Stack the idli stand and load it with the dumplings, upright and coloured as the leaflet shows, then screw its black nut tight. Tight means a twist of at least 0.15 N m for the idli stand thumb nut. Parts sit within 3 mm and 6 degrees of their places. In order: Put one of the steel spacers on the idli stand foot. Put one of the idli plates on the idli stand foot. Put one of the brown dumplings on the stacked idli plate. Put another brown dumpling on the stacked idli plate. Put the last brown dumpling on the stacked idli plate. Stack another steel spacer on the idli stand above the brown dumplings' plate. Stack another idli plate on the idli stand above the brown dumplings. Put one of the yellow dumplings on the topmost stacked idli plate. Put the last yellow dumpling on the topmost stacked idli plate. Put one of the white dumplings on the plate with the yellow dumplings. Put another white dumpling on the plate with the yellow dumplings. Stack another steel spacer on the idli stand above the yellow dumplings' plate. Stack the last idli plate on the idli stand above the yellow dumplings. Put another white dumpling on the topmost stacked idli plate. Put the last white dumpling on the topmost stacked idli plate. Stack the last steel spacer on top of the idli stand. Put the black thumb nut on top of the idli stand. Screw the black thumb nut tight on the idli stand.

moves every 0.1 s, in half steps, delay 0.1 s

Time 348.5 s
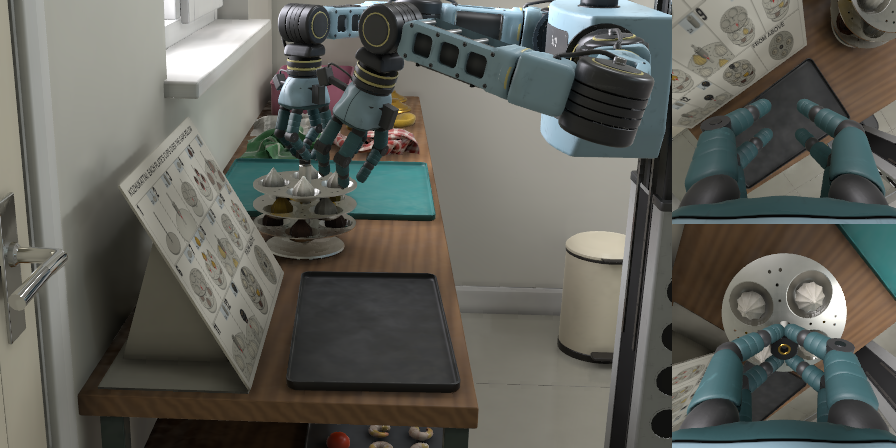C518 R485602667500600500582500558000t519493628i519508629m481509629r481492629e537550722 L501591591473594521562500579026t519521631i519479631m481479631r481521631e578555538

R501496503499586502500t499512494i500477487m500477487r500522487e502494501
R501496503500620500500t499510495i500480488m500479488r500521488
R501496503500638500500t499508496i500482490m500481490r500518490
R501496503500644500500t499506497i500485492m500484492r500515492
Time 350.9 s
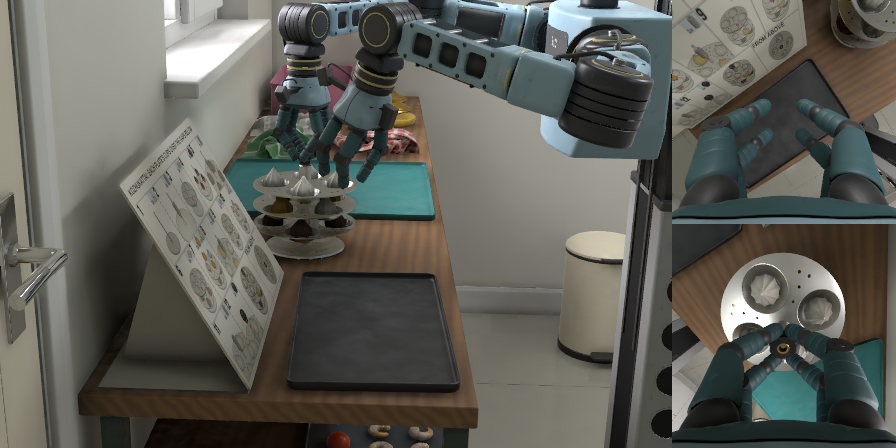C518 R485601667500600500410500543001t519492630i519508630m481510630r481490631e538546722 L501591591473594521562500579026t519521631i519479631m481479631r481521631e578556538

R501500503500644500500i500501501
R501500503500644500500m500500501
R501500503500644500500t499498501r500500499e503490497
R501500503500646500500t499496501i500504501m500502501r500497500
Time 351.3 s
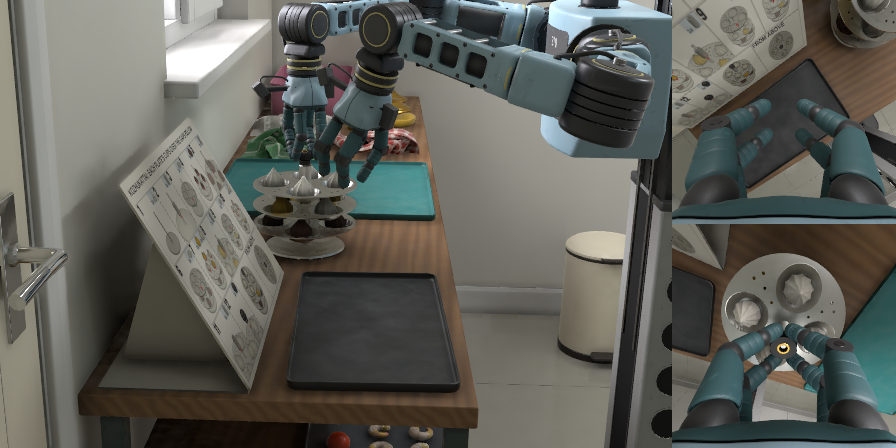C518 R485601667500600500475500597001t519492630i519509631m481510631r481490631e538545722 L501591591473594521562500579026t519521631i519479631m481479631r481521631e578555538

R501500503500638500500t500492500i500508500m500506500r500493500
R502500501500602500500t500490500i500511500m500509500r500491500
R501500503502560501500t500491500i500510500m500510500r500490500
Rm500508500r500492500
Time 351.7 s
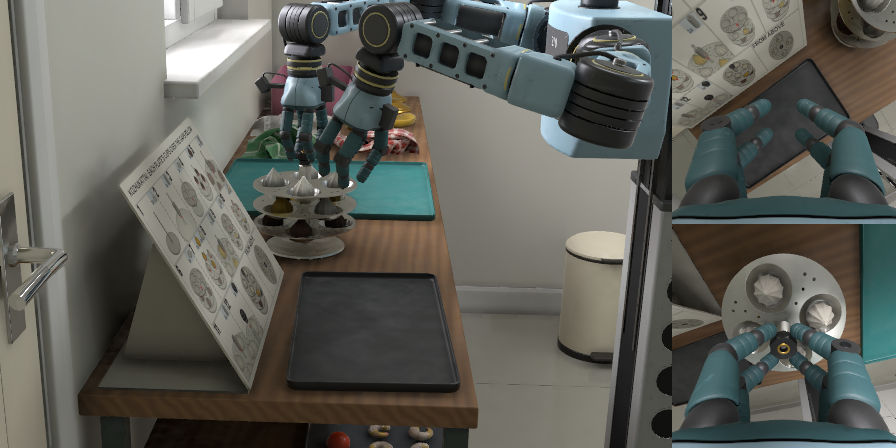C518 R485602667500600500536500593013t519485631i519514631m481514631r481486630e538544722 L501591591473594521562500579026t519521631i519479631m481479631r481521631e578556538

Ri500503500m500503500
R504498501r500499500
hold
R502498501499494502500t500501500i500499500
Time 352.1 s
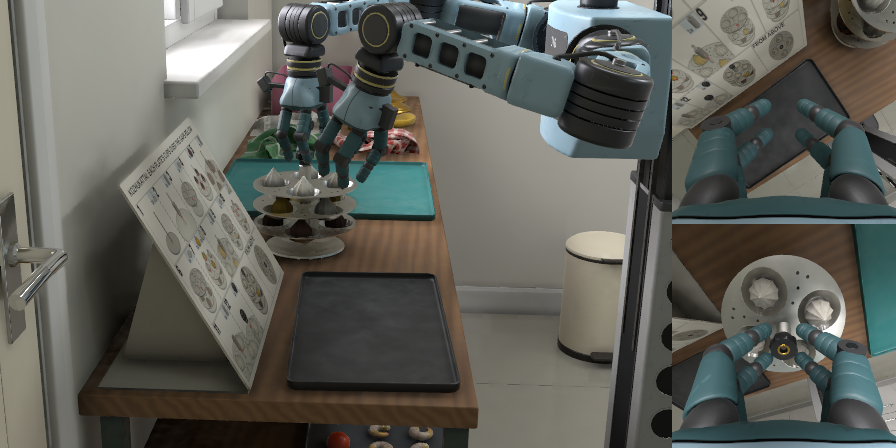C518 R485602667500600500547500588024t519480631i519520631m481520631r481479631e538544722 L501591591473594521562500579026t519521631i519479631m481479631r481521631e578556538

R502498501498458499500
R502498501498416499500
R504498501500382500500e499506497
R504500501500364500500
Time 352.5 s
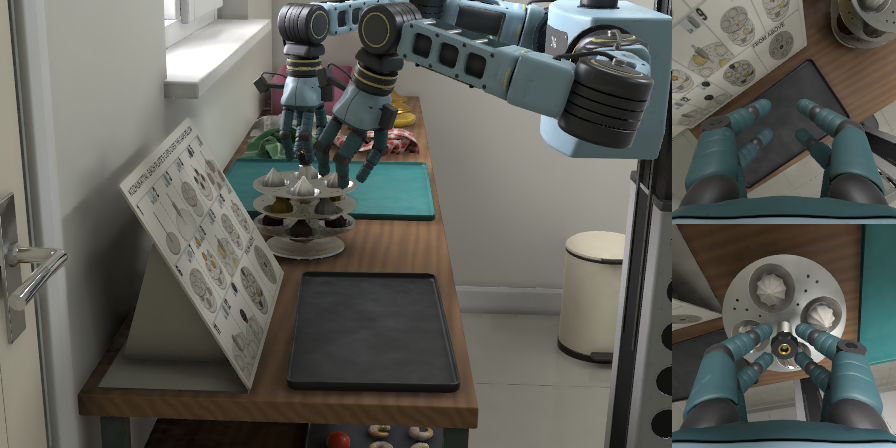C518 R485602667500600500524500597022t519481631i519519631m481520631r481480630e538544722 L501591591473594521562500579026t519521631i519479631m481479631r481521631e578556538

R504498501500358500500
R504498501500356500500e501504498
R503498503500356500500
R504498501498356499500
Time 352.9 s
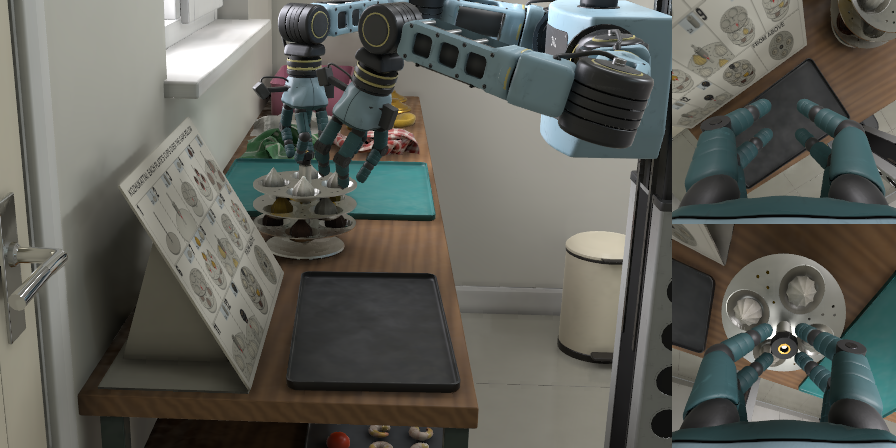C518 R485602666500600500451500587022t519481631i519519631m481520631r481480630e538545722 L501591591473594521562500579026t519521631i519479631m481479631r481521631e578555538

R504500501498354499500
R502500501498354499500
R501500503500354500500e499508496
R501498503500356500500
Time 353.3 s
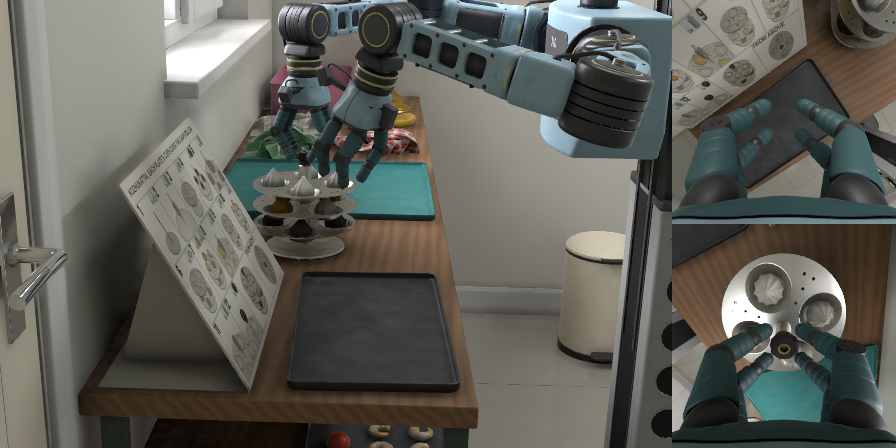C518 R485602666500600500407500537022t519481631i519519631m481520631r481480630e538546722 L501591591473594521562500579026t519521631i519479631m481479631r481521631e578556538

R503498503500356500500
R504498501500356500500e499504496
R504500501500356500500
R502500501500356500500
